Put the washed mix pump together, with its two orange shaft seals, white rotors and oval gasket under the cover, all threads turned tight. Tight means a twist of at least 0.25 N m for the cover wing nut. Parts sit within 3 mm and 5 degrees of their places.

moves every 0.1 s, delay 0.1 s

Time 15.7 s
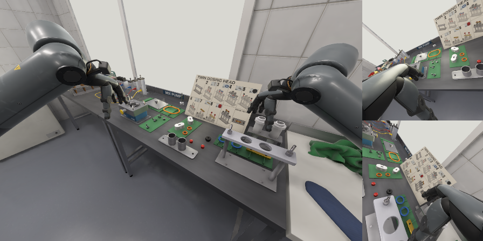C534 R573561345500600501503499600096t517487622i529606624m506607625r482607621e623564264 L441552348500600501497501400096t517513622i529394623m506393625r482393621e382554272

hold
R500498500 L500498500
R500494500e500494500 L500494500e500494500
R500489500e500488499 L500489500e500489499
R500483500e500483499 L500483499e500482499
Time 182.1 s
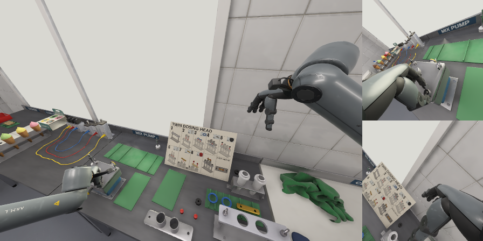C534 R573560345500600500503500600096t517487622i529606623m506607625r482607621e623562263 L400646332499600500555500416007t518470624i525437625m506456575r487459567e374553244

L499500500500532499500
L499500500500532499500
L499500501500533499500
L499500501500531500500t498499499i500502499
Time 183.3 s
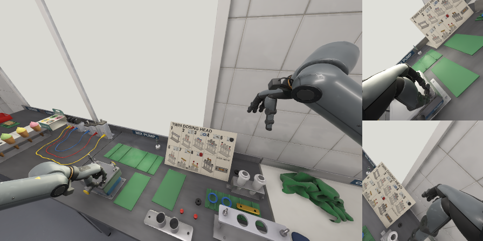C534 R573560345500600501503499600096t517487622i529606623m506607625r482607621e623562263 L400646333500600501453501411004t517468623i525439624m506456573r487459565e375542244

L500500501499518500500t499499500m500500497r500500497
L501500501499520500500t499497499i500503499m500500497r500500497
L501500500499525500500i500504499m500500497e500509512
L501500500500529500500m500500497r500499498
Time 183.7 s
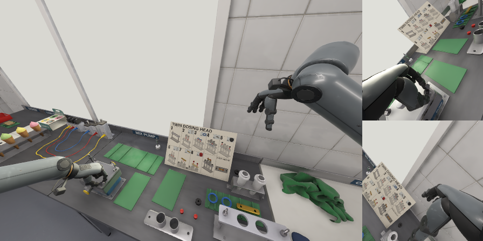C534 R573560345500600501503499600096t517487622i529606623m506607625r482607621e623562263 L401646333499600500431500428004t517468623i525439624m506456569r487459561e375544246

L501500501500532499500t500496499i500505498
L501500500499533499500t500495499m500500498r500499498
L501500500499533500500i500504499
L501500500500530500500t500493498i499506498m500499498
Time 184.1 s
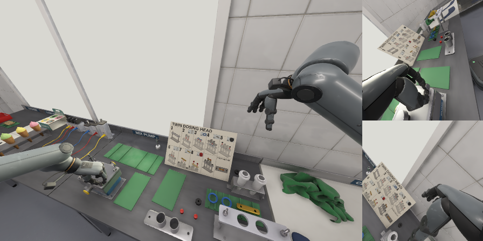C534 R573560345500600500503499600096t517487622i529606623m506607625r482607621e623562263 L401646333500600500406500467003t517467623i525439624m506456566r487458559e375550252

L501500500500519500500r500499499
Lr500499499
Li500505499m500500499r500499499
Lt501495499r500500499
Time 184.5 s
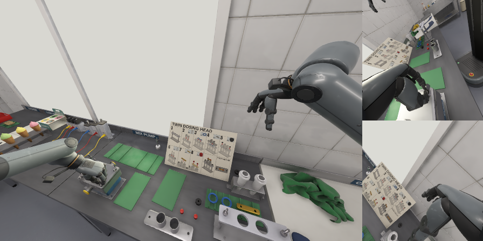C534 R573560345500600500503500600096t517487622i529606623m506607625r482607621e623562263 L401646333500600501401500489003t517467623i525440624m506455565r486457557e376555257

L500500500500498500500t501496499i500503499
L500500500500486501500t500499500i500501500
L499499500499472501500t500501500i500499500m500500501r500500501
L498497499499466500500i500498500
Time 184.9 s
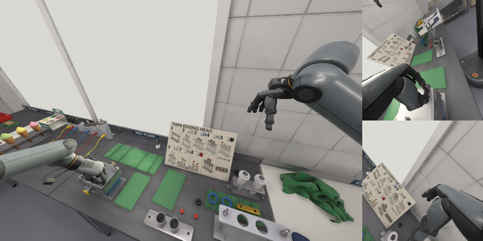C534 R573560345500600500503500600096t517487622i529606623m506607625r482607621e623562263 L401646333499600500403499475003t517467623i525440624m506455564r486457557e376554255

L498493499500466500500t500502500i500498500
L499489499501468501500t500504500i500498500m500501503r500501503
L499486500501471501500i500497501m500500505r500501505
L501487500501479500500t500503501i500497501m500501507r500501505
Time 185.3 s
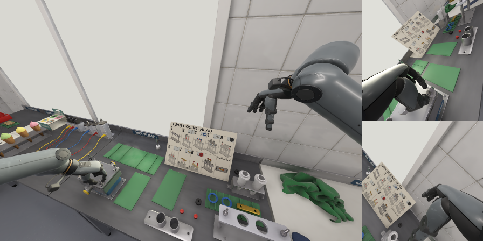C534 R573560345501600500503500600096t517487622i529606623m506607625r482607621e623562263 L401643333499600499427499432007t517470623i525438624m506456566r487458559e376544248

L501490500500485499500t500502501m500500506r500501505
L499493500500485500500i500498500m500500505r500501504
L499496500500482501500r500501503
L500497500500481500500
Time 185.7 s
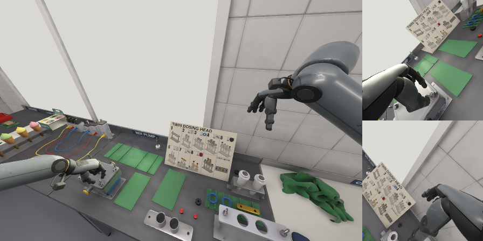C534 R573560345500600500503500600096t517487622i529606623m506607625r482607621e623562263 L400639333499600499446499416011t516472624i525435625m506456574r487459565e376538243

L501496500500482500500
L501496500501483500500
L501497500501483500500
L501497500501482499500
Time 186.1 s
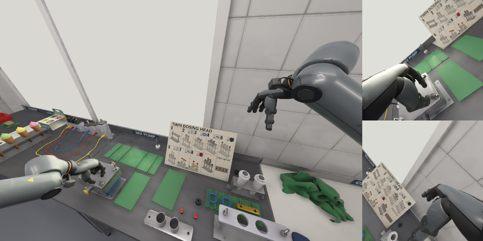C534 R573560345500600500503500600096t517487622i529606623m506607625r482607621e623562263 L401637333499600499470499405011t516473624i525434625m506456575r487460566e377536241

L501496500500477500500
L501494500501471500500
L501493501501467500500
L501493501501467500500
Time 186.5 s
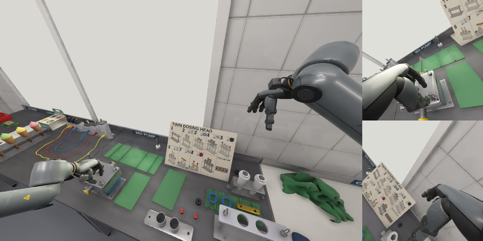C534 R573560345501600500503500600096t517487622i529606623m506607625r482607621e623562263 L401635333500600499513499401011t516473624i525434625m506456575r487460566e377535240

L502495499500467500500
L502496499500468500500
L501499498500468500500
L501503498500468501500
